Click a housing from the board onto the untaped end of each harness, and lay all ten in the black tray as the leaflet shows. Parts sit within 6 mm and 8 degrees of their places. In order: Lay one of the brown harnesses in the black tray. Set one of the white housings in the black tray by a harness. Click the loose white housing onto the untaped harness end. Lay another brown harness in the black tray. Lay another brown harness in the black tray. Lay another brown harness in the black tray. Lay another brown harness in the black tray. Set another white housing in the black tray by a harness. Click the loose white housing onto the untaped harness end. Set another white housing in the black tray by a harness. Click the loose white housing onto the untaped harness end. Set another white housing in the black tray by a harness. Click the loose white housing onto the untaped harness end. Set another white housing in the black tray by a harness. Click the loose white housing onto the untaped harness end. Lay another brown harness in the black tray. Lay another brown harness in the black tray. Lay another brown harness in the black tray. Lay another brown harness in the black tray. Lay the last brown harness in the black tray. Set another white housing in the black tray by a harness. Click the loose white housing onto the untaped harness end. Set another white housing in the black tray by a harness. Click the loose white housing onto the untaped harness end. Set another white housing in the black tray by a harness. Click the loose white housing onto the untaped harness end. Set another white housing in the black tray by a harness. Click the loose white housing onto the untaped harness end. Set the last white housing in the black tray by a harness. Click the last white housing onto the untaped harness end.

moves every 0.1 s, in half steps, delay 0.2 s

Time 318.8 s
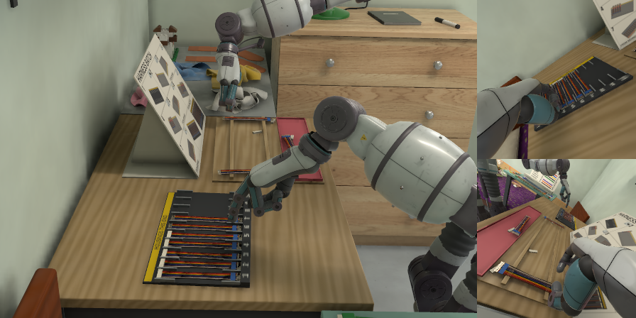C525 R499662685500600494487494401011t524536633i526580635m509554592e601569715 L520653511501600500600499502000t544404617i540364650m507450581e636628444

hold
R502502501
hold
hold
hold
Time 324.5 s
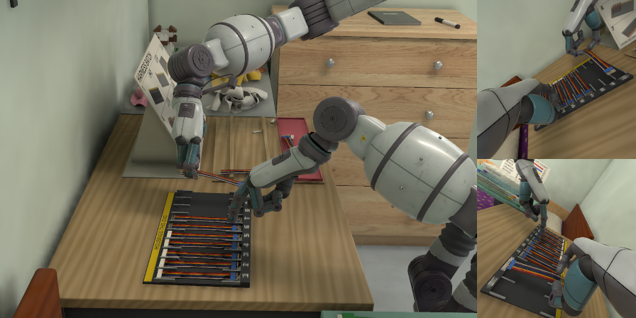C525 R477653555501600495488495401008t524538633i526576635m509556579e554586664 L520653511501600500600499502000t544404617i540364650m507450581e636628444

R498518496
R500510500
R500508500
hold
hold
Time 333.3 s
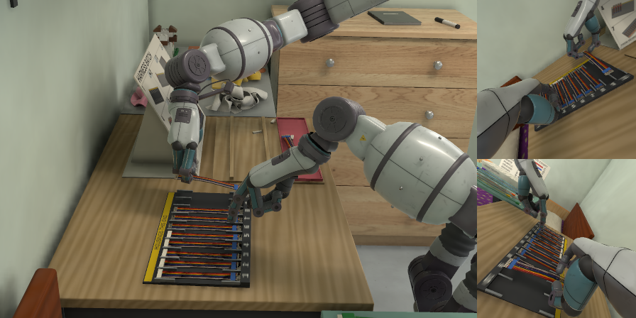C525 R476657557501600495487495401008t524537633i526576636m509556578e555587665 L520653511501600500600499502000t544404617i540364650m507450581e636628444

R498504499
hold
R500502500
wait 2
R500516500
R500530500
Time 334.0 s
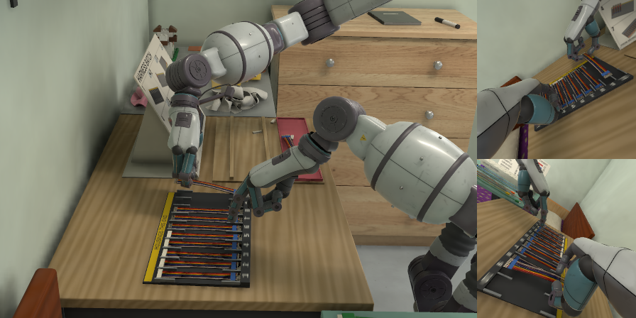C525 R476658557500600495487495401008t524537633i526576636m509556578e555588664 L520653511501600500600499502000t544404617i540364650m507450581e636628444

R501542498
R500540500
R501538498
R501530498
R500520500
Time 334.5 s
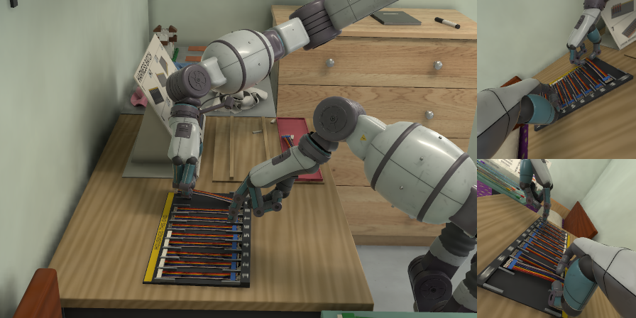C525 R476666557500600495487495401008t524537633i526576636m509556578e556591661 L520653511501600500600499502000t544404617i540364650m507450581e636628444

R502512501t501510496i501491496
Rt500503499i500497499
R500502500t500499500i500501500
hold
Rt500498500i500501500
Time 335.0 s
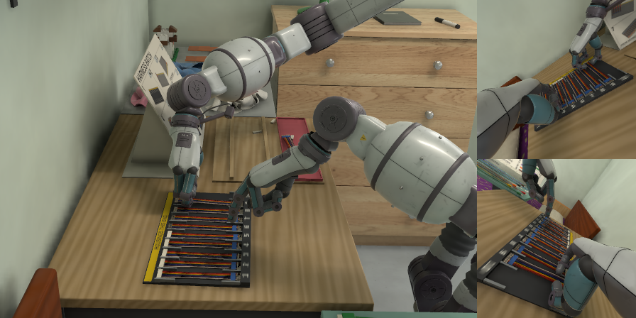C525 R476670557500600495487495401008t524537633i526576636m509556578e557593660 L520653511501600500600499502000t544404617i540364650m507450581e636628444

Rt500498500i500502500
Rt500496500i500503500
hold
hold
Rt500498501
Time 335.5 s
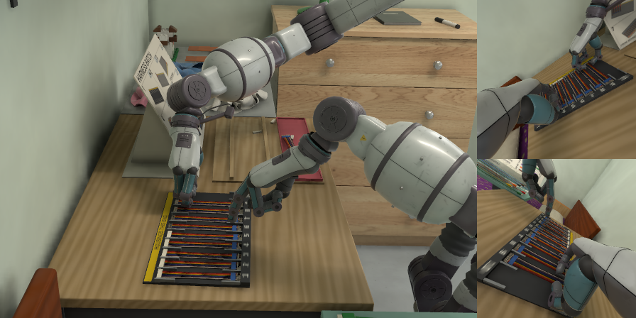C525 R476671557500600495487495401012t524535633i526578636m509556578e557593660 L520653511501600500600499502000t544404617i540364650m507450581e636628444

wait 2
R500488500
R502474501e493484512
R505454506500496500500t500502500i499501500m500499504
R512446517500490500500t500503500m500498508
R534460544503472500500m500498509
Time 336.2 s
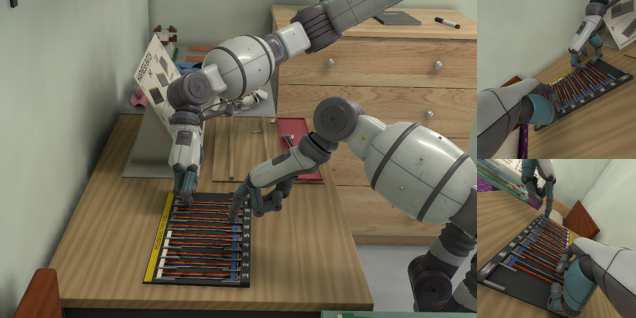C525 R476667557500600495487495401015t524532634i526580636m509556579e556591662 L520653511501600500600499502000t544404617i540364650m507450581e636628444

R556484574506454499500t500502499m500500509
R568498591506444499500i500500499
R572500594506442499500m500501504e519478548
R573500592507442498500e517474546
R571500591507442498500e518476545
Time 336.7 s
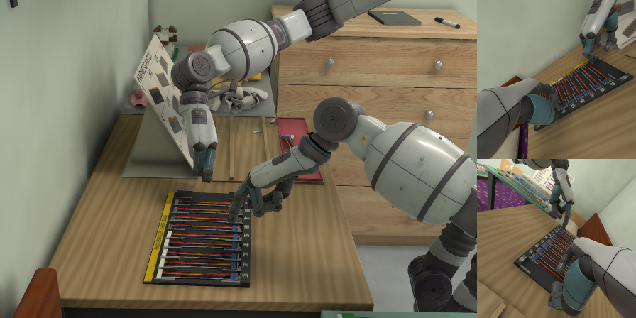C525 R486660570499600498516498401011t524536633i526581636m509554591e559587671 L520653511501600500600499502000t544404617i540364650m507450581e636628444

R573502592506442499500e521478544
R573500592507442501500
R573498592507442501500
R573502592506442502500
R572502594506444502500
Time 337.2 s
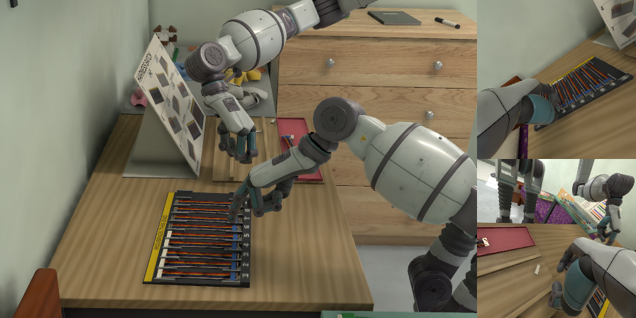C525 R504660595497600502562504422011t524536633i526581635m509555592e566581685 L520653511501600500600499502000t544404617i540364650m507450581e636628444

R574500593506442502500e535466550
R574500593505442504500e538464552
R572500594505442504500e545464553
R573502592503444502500e549468551
R566502584502448504500e549468548
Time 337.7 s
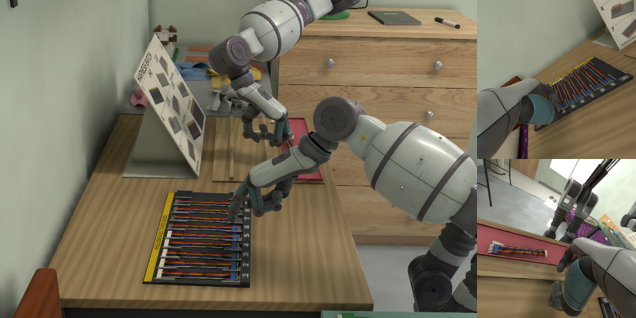C525 R523660618490599503592510463011t524536633i526581635m509555592e576573699 L520653511501600500600499502000t544404617i540364650m507450581e636628444

R547510560502464501500
R525520532503480500500
R509518515
R504514508501496498500
R502506504
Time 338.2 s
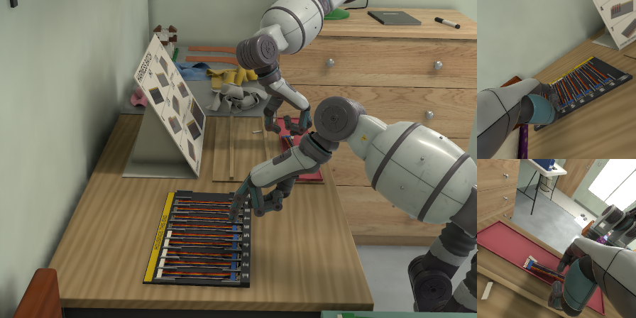C525 R537662636486599500599514499011t524536633i526581635m509555592e586567709 L521653511501600500600499502000t544404617i540364650m507450581e636628444

R503502502500498500500
hold
hold
hold
R503516500t500499500i500501500
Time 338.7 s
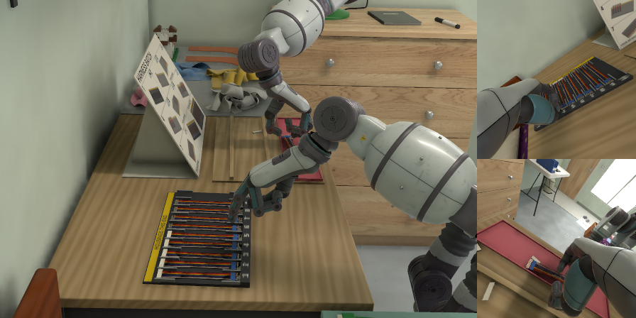C525 R537664637487599500599513501011t524536633i526581635m509555592e587567709 L520653511501600500600499502000t544404617i540364650m507450581e636628444

R504532498
R504538498
R501530498
R500518500
R502512501
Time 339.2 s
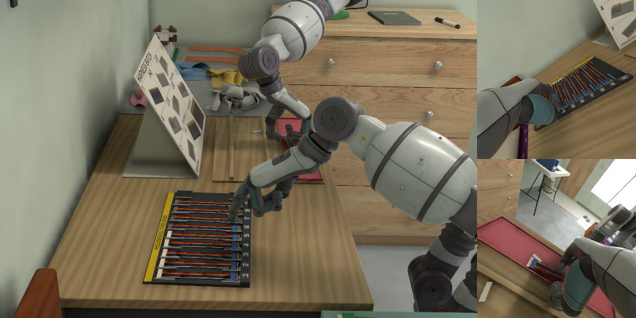C525 R538669637487599500599513501012t524535633i526581635m509555592e586570707 L520653511501600500600499502000t544404617i540364650m507450581e636628444

R506508502i499501502
R513502503
R519502502
R520502500
R514502501
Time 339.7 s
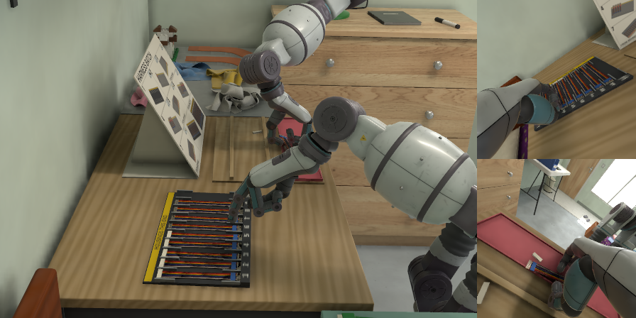C525 R540671637487599500599513501012t524535633i526580635m509555592e588570708 L520653511501600500600499502000t544404617i540364650m507450581e636628444

Ri499503501
hold
R500502500
hold
Ri499503501
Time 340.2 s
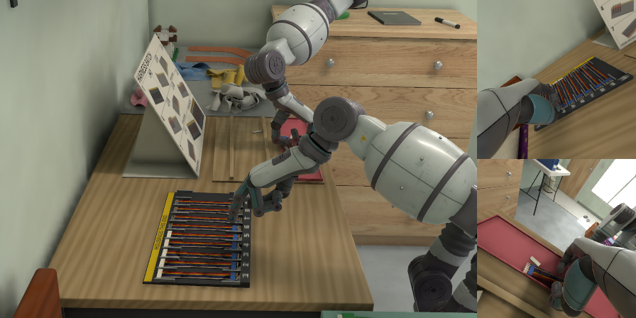C525 R542671637487599500599513501012t524535633i526581635m509555592e589570709 L520653511501600500600499502000t544404617i540364650m507450581e636628444

R500498500t501501501i500501501
R501482498500500500500
R505466496501500496500t500501500
R509470492500500487500i500499500
R515488487499500482500
R514500485501500483500
R509500492501500488500
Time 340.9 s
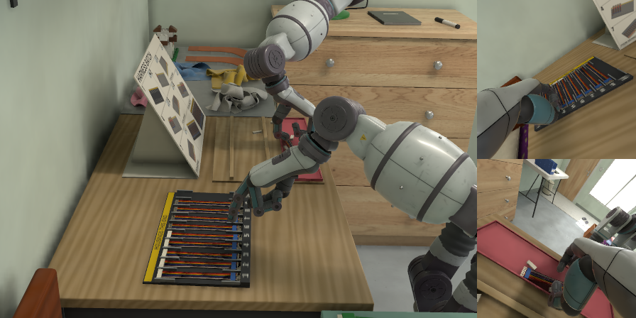C525 R543666637491600500600509501012t524536633i526581636m509555592e588569709 L520653511501600500600499502000t544404617i540364650m507450581e636628444

R504500495501500493500
R503500500
hold
hold
hold
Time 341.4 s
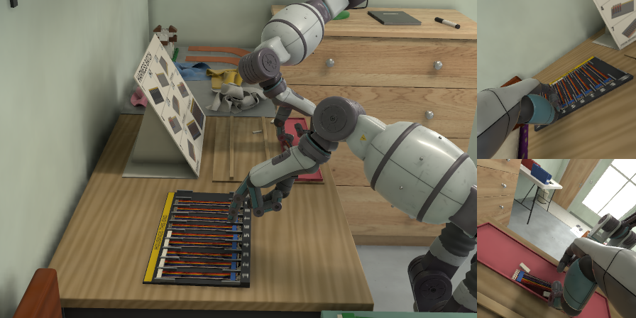C525 R546666634500600500600500501011t524536633i526581636m509555592e585571706 L520653511501600500600499502000t544404617i540364650m507450581e636628444

R496500482500496500500e485500491
R492498468500494500500
R489498461500492500500
R493500469500494500500
R496500479500496500500
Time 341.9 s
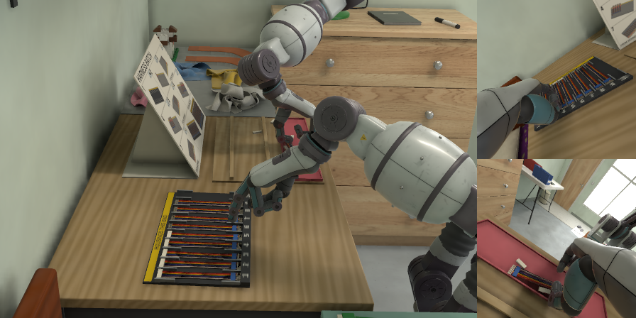C525 R545666630500600500600500504011t524536633i526581636m509555592e583571705 L520653511501600500600499502000t544404617i540364650m507450581e636628444

R497500490
R498500496500498500500
hold
R500500497
hold
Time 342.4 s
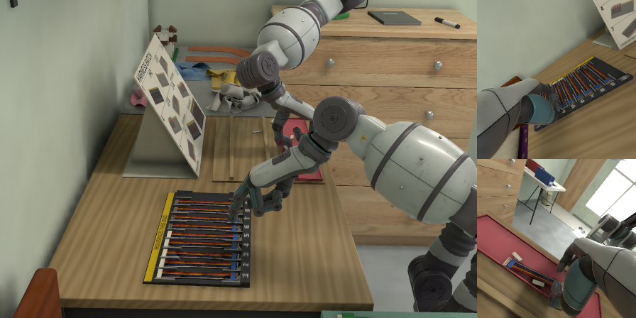C525 R544666626500600500600500507011t524536633i526581636m509555592e580573701 L520653511501600500600499502000t544404617i540364650m507450581e636628444

hold
hold
R500514503t500499500i500501499
R499526504
R499530502i500501500
R497524500
